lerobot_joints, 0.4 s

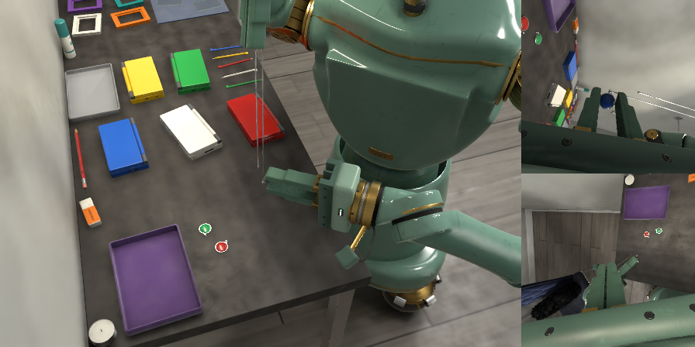R joints 161 17 -83 61 -123 137 29, 582 -102 1192, 41 12 -90, -42 -85 -31, 0. L joints 82 26 -53 109 -94 39 61, 567 -78 940, 12 -99 -4, 10 -3 99, 21. Torso joints 88. Camera 1016 137 1515, -59 -31 -75, -46 89 -1
{"right_j1.pos": 161.4, "right_j2.pos": 16.9, "right_j3.pos": -82.6, "right_j4.pos": 60.9, "right_j5.pos": -123.2, "right_j6.pos": 137.0, "right_j7.pos": 28.7, "right_grip.pos": 0, "left_j1.pos": 81.8, "left_j2.pos": 26.4, "left_j3.pos": -52.7, "left_j4.pos": 109.3, "left_j5.pos": -94.2, "left_j6.pos": 38.9, "left_j7.pos": 60.6, "left_grip.pos": 19, "t1.pos": 88.5}

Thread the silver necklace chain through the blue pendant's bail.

{"right_j1.pos": 159.1, "right_j2.pos": 18.7, "right_j3.pos": -80.9, "right_j4.pos": 65.8, "right_j5.pos": -123.4, "right_j6.pos": 135.5, "right_j7.pos": 32.5, "right_grip.pos": 4, "left_j1.pos": 86.0, "left_j2.pos": 25.9, "left_j3.pos": -51.9, "left_j4.pos": 109.4, "left_j5.pos": -95.4, "left_j6.pos": 40.5, "left_j7.pos": 65.2, "left_grip.pos": 16, "t1.pos": 88.5}
